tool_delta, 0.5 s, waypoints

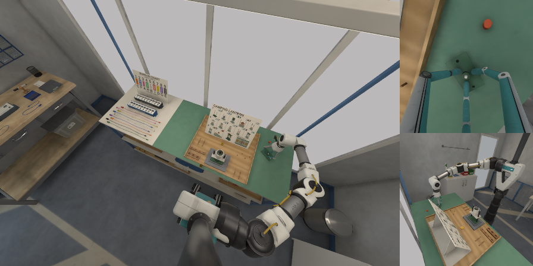R 596 1120 398, 0 100 0, 87 0 -50, 31, tips 0 -22 199, 18 11 199, -19 11 199. Base. Camera 1138, -1 88 48, 100 1 0

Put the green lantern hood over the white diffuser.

R500500502500500500490t500507501i495497501m506497501 B500500500
